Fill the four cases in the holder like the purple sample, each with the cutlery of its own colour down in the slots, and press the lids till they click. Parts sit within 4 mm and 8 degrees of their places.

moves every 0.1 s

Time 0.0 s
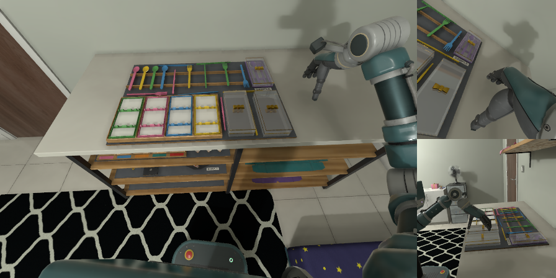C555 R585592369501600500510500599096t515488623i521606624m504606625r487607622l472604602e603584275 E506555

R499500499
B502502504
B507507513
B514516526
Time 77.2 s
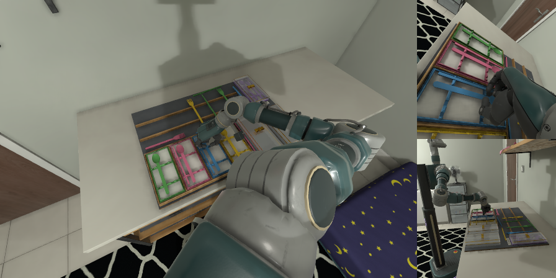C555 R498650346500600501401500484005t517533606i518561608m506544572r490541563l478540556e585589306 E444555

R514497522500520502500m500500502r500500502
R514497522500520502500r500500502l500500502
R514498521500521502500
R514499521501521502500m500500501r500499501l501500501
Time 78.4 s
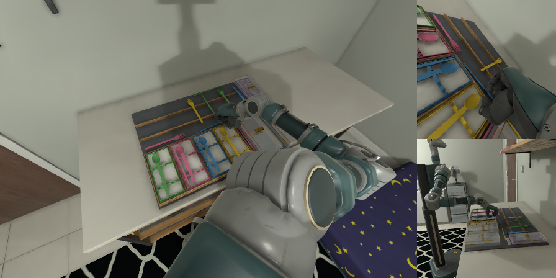C555 R515647374493600507424490564005t517533606i518561608m507544574r490540566l479539560e588597291 E444555

R514499521502520501500
R514499520502520501500
R513499520502520501500
R512499520502520501500
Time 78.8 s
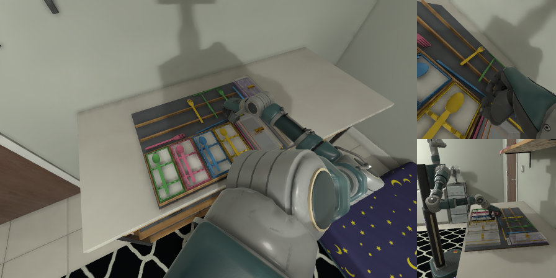C555 R521646383493599511445487582005t517533606i518561608m507544574r490540566l479539560e585602289 E444555

R513499521502520501500
R513499521502520501500
R513500520502521500500
R512499520503520500500
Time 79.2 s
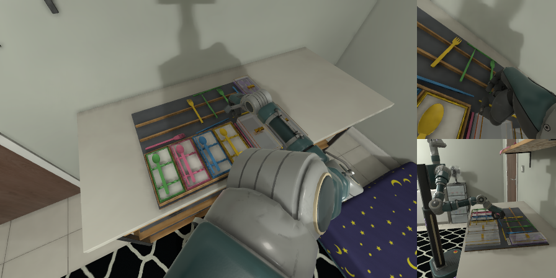C555 R527645391496599516471484594005t517533606i518561608m507544574r490540566l479539560e579609289 E444555

R512500520503520500500
R512500521502520500500
R512500521502520500500
R513500520502520499500
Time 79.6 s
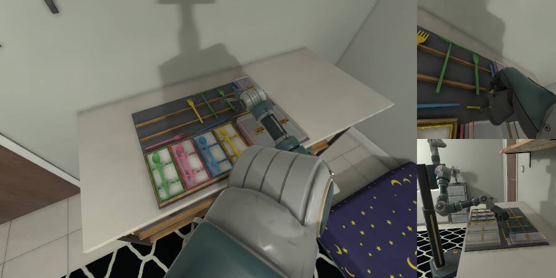C555 R533645400500598519498481598005t517533606i518561608m507544574r490540566l479539560e570616292 E444555

R512499520503520499500
R512499520503520499500
R512500521503520499500
R512500521502520499500
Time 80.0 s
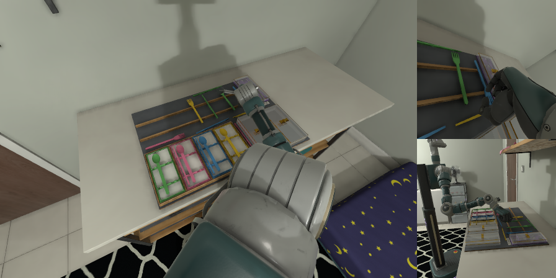C555 R538645409506597522526477594005t517533606i518561608m507544574r490540566l479539560e561620298 E444555

R512499521502520499500
R513499521502520498500
R512500520502520498500
R512500521503520498500e479493528
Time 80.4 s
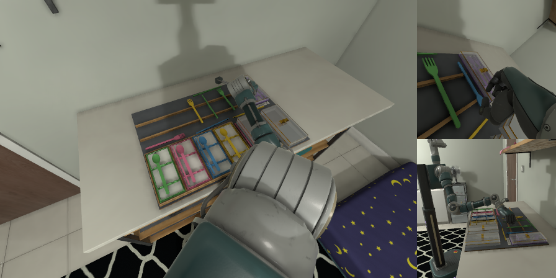C555 R544644418514597521551475582005t517533606i518561608m507544574r490540566l479539560e551621307 E444555

R512500521503520498500e479490529
R513500521502520498500e478488531
R512500520502520498500e475485532
R512501521502520498500e474481534
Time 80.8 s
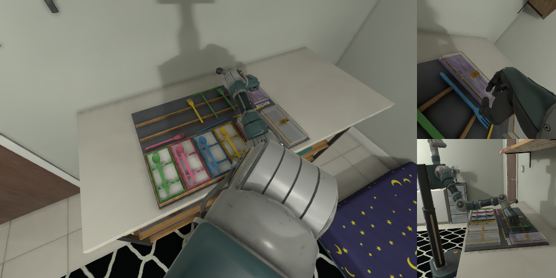C555 R549644427522596519571471564005t517533606i518561608m507544574r490540566l479539560e542617318 E444555

R512501521502520498500e472475536
R512502520501519498500e473471536
R510503516501517498500e473468534
R508503510501512498500
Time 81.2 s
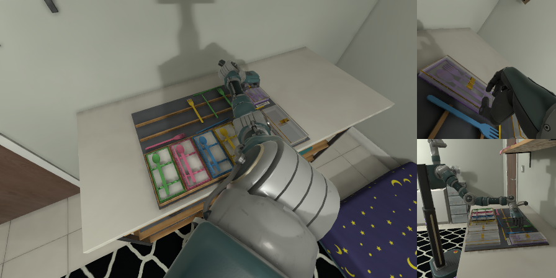C555 R554645435529595514584468543005t517533606i518561608m507544574r490540566l479539560e531606331 E444555

R504502504
hold
hold
hold
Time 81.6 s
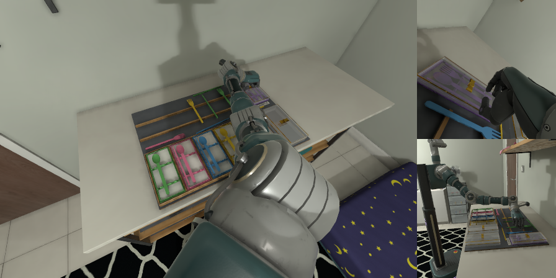C555 R555646435530595514585467541005t517533606i518561608m507544574r490540566l479539560e529603334 E444555

hold
hold
R500500497
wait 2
R500499498
hold
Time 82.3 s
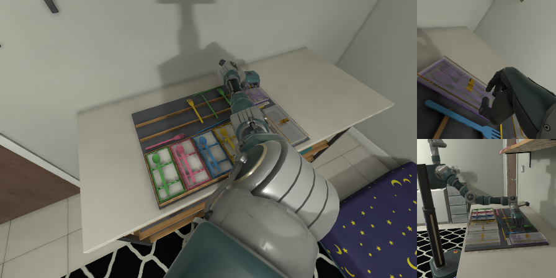C555 R555646435530595514585467541005t517533606i518561608m507544574r490540566l479539560e529603334 E444555

Rt500497500i500503500
R501500498t500492501i499509500
R502501499t499487500i498513499
R503501499t498486503i497516503
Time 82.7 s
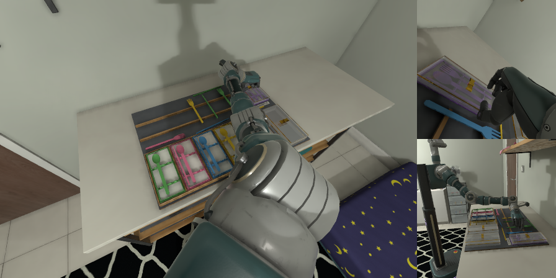C555 R555646435530595514585467541021t517522607i517572608m506544574r490540566l479539560e529603334 E444555

R503501499t497484510i498516511
R503502498t499485515i499516517
R503502498t500488513
R503501498t501494507
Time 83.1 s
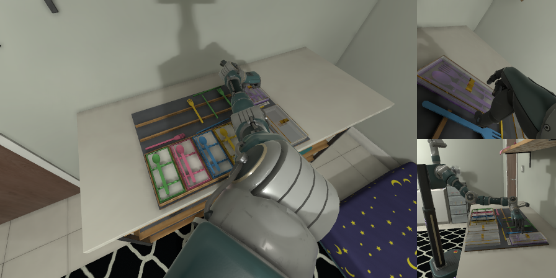C555 R556647435530595514585467541048t515504623i515591625m506544574r490540566l479539560e530603334 E444555

R503502499t501498503i500499501
R502507499
R501511499
R500511498t499500500
